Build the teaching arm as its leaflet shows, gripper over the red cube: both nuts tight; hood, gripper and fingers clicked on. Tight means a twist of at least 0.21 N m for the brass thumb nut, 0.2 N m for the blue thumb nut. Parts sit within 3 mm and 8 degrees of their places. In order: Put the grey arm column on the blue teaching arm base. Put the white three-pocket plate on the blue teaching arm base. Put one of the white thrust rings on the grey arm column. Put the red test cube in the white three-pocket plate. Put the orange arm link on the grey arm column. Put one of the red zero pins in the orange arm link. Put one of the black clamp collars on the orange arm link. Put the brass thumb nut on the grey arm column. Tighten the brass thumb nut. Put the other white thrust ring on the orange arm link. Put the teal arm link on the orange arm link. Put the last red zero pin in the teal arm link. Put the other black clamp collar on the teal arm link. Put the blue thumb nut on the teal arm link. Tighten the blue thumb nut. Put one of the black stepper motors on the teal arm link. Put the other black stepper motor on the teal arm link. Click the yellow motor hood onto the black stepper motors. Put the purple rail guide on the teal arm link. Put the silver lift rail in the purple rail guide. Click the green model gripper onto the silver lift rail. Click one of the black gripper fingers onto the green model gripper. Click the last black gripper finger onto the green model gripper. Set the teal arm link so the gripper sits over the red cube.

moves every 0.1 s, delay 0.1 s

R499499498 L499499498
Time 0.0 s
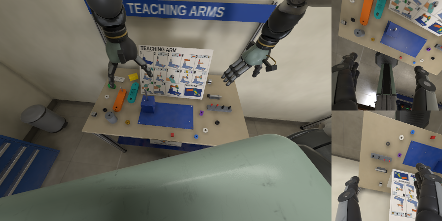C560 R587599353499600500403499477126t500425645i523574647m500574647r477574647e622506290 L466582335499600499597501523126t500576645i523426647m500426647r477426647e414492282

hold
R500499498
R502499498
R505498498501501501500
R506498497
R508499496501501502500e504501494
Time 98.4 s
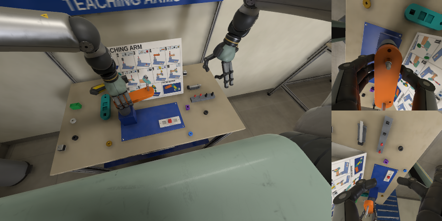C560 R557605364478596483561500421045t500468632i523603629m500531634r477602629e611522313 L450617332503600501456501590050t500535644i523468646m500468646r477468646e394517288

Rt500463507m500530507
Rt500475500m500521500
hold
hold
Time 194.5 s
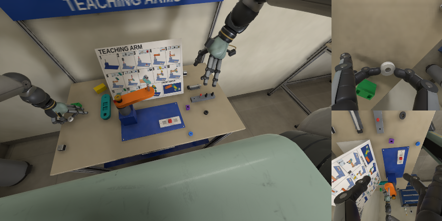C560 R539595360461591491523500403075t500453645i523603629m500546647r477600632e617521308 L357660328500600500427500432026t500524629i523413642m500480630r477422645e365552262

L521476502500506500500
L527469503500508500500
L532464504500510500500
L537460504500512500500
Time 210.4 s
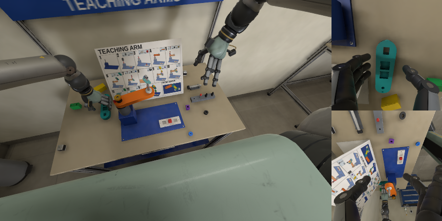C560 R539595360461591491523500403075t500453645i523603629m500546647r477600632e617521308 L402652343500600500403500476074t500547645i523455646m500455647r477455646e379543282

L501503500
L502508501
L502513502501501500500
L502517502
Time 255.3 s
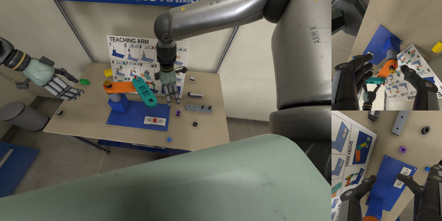C560 R504624351502600501527501404046t500468645i523599633m500531647r477603629e567523333 L406594332537591517457500590065t500542645i523460647m500460647r477460647e363522245

R538513472500538501500e537513495
R539513472500539501500
R538514472500538501500
R538516472500536500500
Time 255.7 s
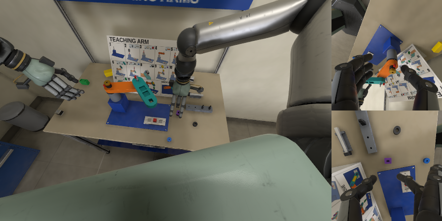C560 R520630339501600501470501405046t500468645i523599633m500531647r477603629e585527330 L405594332537591518457500590065t500542645i523460647m500460647r477460647e363522245

R538518473500535500500
R534520476500532500500e530515488
R531522479500528500500e526515488
R526524484500523500500e521517490
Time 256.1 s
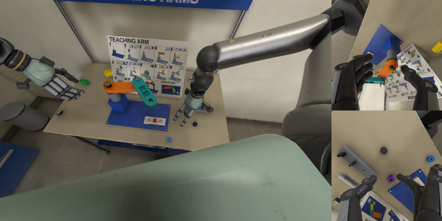C560 R535638328501600501427501432046t500468645i523599633m500531647r477603629e600535325 L405594332537591518457500590065t500542645i523460647m500460647r477460647e363523245

R521525488500519501500e518523490
R516522492500515501500
R513519493500511500500
R509514495500508500500
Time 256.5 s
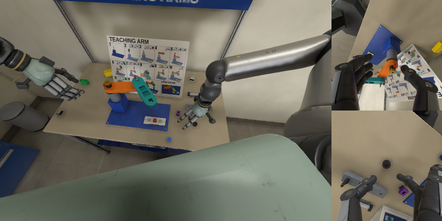C560 R544648324500600500411500454046t500468645i523599633m500531647r477603629e609543321 L405594332537591517457500590065t500542645i523460647m500460647r477460647e363522245

R506509497500505500500
R503504498500502500500
hold
hold
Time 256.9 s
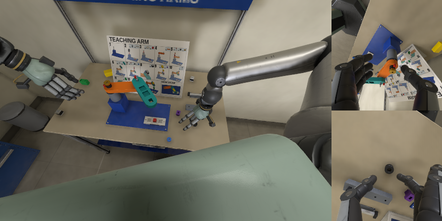C560 R546652323500600500409500459046t500468645i523599633m500531647r477603629e611546320 L405594332537591517457500590065t500542645i523460647m500460647r477460647e363522245

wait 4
R499499500
hold
hold
hold
R499503498
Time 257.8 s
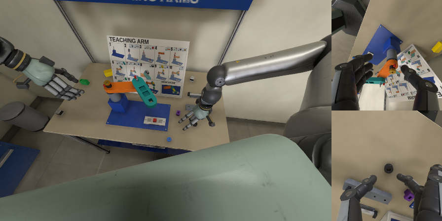C560 R545652323500600500409500459046t500468645i523599633m500531647r477603629e611546320 L405594332537591517457500590065t500542645i523460647m500460647r477460647e363522245

R497507497
R497513496
R497517496
R498516497
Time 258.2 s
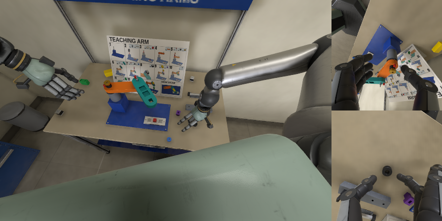C560 R544656322500600500409500460046t500468645i523599633m500531647r477603629e609548321 L405594332537591517457500590065t500542645i523460647m500460647r477460647e363522245

R500513499
R501510499
R501507499
hold
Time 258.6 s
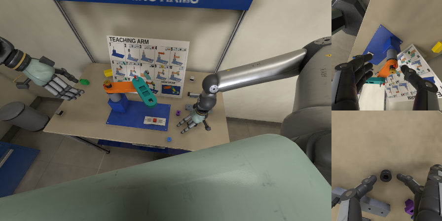C560 R544662322500600500409500459046t500468645i523599633m500531647r477603629e607552322 L405594332537591517457500590065t500542645i523460647m500460647r477460647e363522245

hold
R500500499t500502500i500504497m500498500
Rt500505500m500495500
Rm500495500
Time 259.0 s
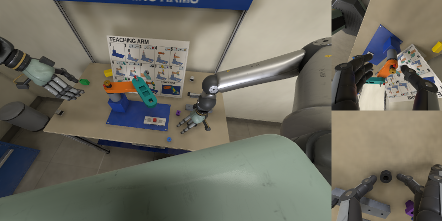C560 R544662322500600500409500459045t500468645i523600631m500530647r477603629e607552322 L405594332537591518457500590065t500542645i523460647m500460647r477460647e363522245

Rt500505500m500495500
Rt500506500m500495500
Rt500505500m500495500
Rt500505500m500495500
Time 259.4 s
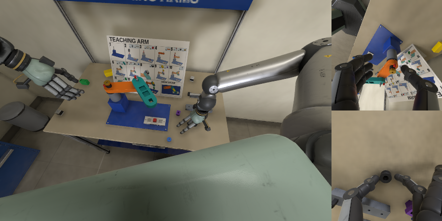C560 R544662322500600500409500459033t500474645i523602629m500525647r477603629e607552322 L405594332537591517457500590065t500542645i523460647m500460647r477460647e363522245

Rt500505500m500495500
Rt500505500m500495500
Rt500505500m500495500
Rt500505498i500499501m500491497r500499501
Rt500511496i500496504m500482493r500494505
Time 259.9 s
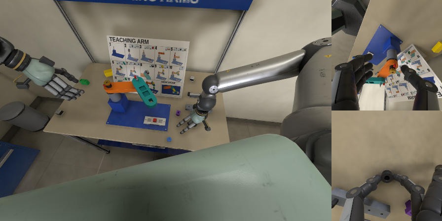C560 R544662322500600500409500459025t500479646i523602629m500521647r477603629e607552322 L405594332537591517457500590065t500542645i523460647m500460647r477460647e363522245

R501499499t500516493i500494505m500475489
R500496499t500510496i500493505m500483494r500494505
R500492499t500506498i500494505m500490497r500494505
R501488499i500493505r500494505
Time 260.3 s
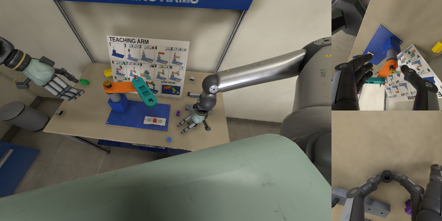C560 R544661322500600500409500459022t500480645i523596635m500519646r477597634e607552322 L405594332537591517457500590065t500542645i523460647m500460647r477460647e363522245

R501485499i500493504r500493505
R500486500i500493504
R500489499i500493504
R500494499i500493504r500496502
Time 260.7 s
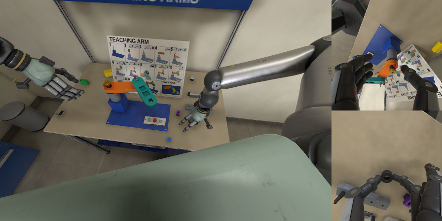C560 R544656322500600500409500459023t500479645i523588640m500520646r477589640e609549321 L405594332537591517457500590065t500542645i523460647m500460647r477460647e363522245

hold
Ri500494503r500496502
Ri500495502r500495503
R500498499
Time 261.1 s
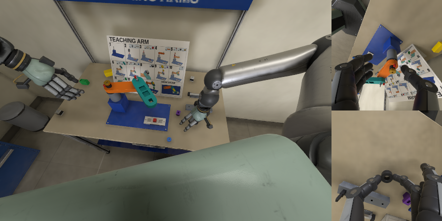C560 R544655322500600500409500459023t500479645i523581644m500520646r477585642e609549321 L405594332537591517457500590065t500542645i523460647m500460647r477460647e363522245

R497494500e496494503 Le501500503
R494488502e494491504
R489480505500499500500e491487506
R484471506
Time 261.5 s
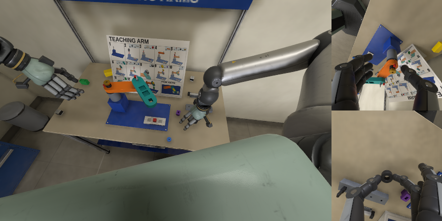C560 R542651323500600500409500459023t500479645i523578645m500520646r477582644e608546322 L405593332537591517457500590065t500542645i523460647m500460647r477460647e363522245

R479462508501498500500
R476457510501498500500
R472451511500498501500m500488496e476462506
R472451511500497500500t500509497m500486495e474452503
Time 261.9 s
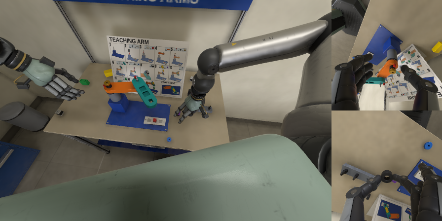C560 R532635327500600501410500457023t500479645i523578645m500520646r477581644e602538325 L405594332537591517457500590065t500542645i523460647m500460647r477460647e363523245

R472450511501497500500t500507498m500488496e473452499
R472450511501497500500t500509497m500486495e476460497
R472449512500497501500t500506498i500499501m500490496e475458492
R472451512500497501500e474460490
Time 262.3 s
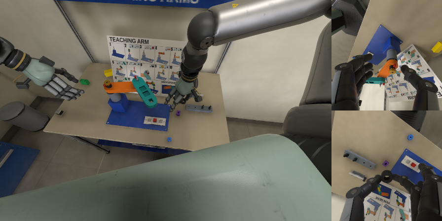C560 R519612332500600502412501452023t500479645i523578645m500520646r477581644e591517325 L405594332537591518457500590065t500542645i523460647m500460647r477460647e363522245

R468454513501497500500e470469493
R463459515501497500500e465477497
R457468518500497500500e456476496
R453478521500497500500e449480497
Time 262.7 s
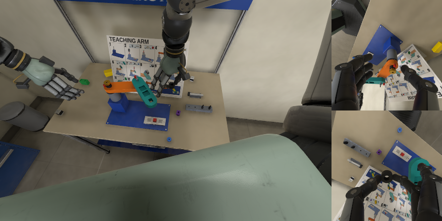C560 R504593339499600503414501448023t500479645i523577646m500520646r477581644e578503321 L405594332537591518457500590065t500542645i523460647m500460647r477460647e363523245

R450490522501497501500e446492501
R450500521502497501500t500507497i500501499m500489496
R454505520t500509497m500486495
R460507518501498500500t500510496m500484494
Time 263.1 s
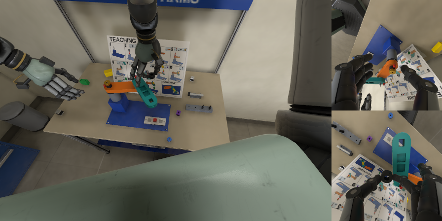C560 R481590348499600503417501445023t500479645i523577645m500520646r477581644e555498321 L406594332537591517457500590065t500542645i523460647m500460647r477460647e364522245

R468506514501498501500t500512496m500481493
R475505511t500513495m500479492
R483503508t500512496m500482493
R489502504t500507498i500499501m500489497
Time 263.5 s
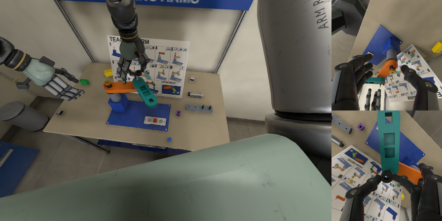C560 R467593354499600504418501443022t500480644i523578645m500519646r477581644e538502321 L406594332537591517457500590065t500542645i523460647m500460647r477460647e364522245

R495500502t500506498m500491497
R500500500501499500500
Rm500490497
hold
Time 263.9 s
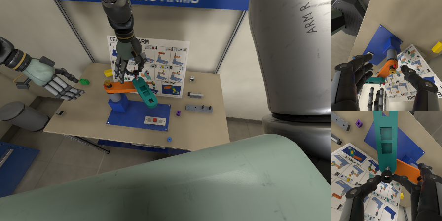C560 R465594355499600505418502442023t500479645i523577646m500520646r477581644e534504320 L406594332537591518457500590065t500542645i523460647m500460647r477460647e364522245

hold
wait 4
R503499499
hold
hold
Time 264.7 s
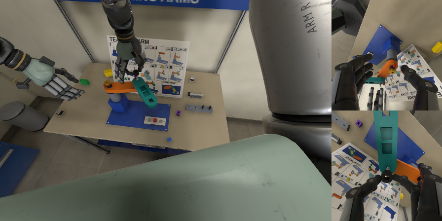C560 R465594355499600505418502442023t500479644i523577646m500520646r477581644e535503321 L406594332537591517457500590065t500542645i523460647m500460647r477460647e364522245

hold
R501503498499500501500
R501507498
R501511499499500501500
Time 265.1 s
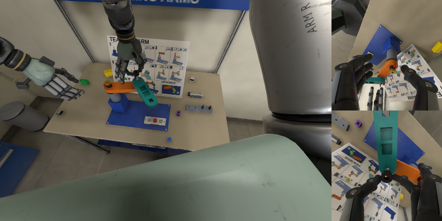C560 R465595355498600504418500442023t500479644i523577646m500520646r477581644e535504321 L406594332537591518457500590065t500542645i523460647m500460647r477460647e364522245

R501511499
R501509499
R502507498
R502504498
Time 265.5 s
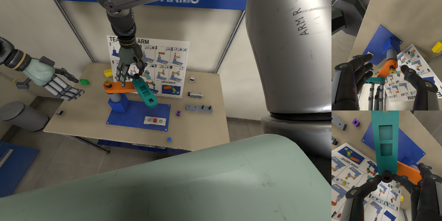C560 R465599355497600503418500442023t500479644i523577646m500520646r477581644e535507323 L406594332537591517457500590065t500542645i523460647m500460647r477460647e364522245

hold
hold
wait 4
R500501500
R500503500500500499500
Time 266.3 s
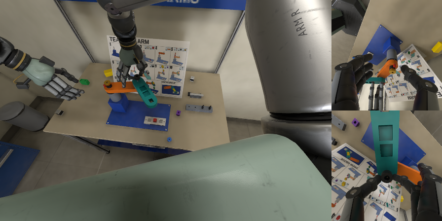C560 R465600355497600503418500442023t500479644i523577646m500520646r477581644e535507323 L406594332537591518457500590065t500542645i523460647m500460647r477460647e364522245

R500504499
R501505499
hold
hold
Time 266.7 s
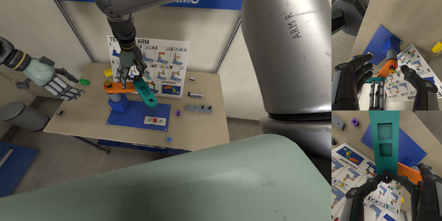C560 R465602355498600503418500442023t500479644i523577646m500520646r477581644e534508323 L406594332537591518457500590065t500542645i523460647m500460647r477460647e364522245

hold
hold
hold
hold
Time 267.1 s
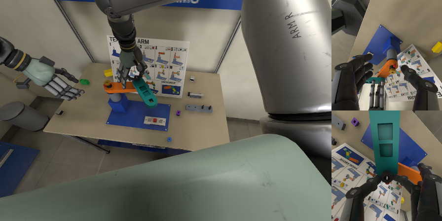C560 R465602355498600503418500442023t500479644i523577646m500520646r477581644e534509323 L406594332537591517457500590065t500542645i523460647m500460647r477460647e364522245

hold
hold
R501501499
R501503499
R502503499
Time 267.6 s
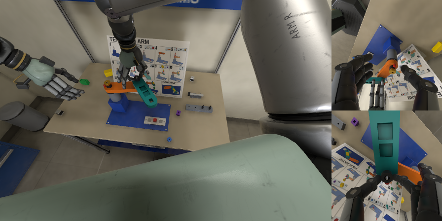C560 R464603355498600503418500442023t500479644i523577646m500520646r477581644e534509324 L406594332537591518457500590065t500542645i523460647m500460647r477460647e364522245

R502502499e496500499
hold
hold
hold
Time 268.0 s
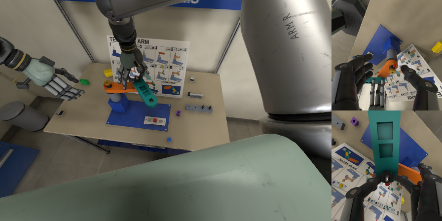C560 R465604355498600503418500442023t500479644i523577646m500520646r477581644e533509323 L406594332537591518457500590065t500542645i523460647m500460647r477460647e364522245

hold
hold
hold
hold
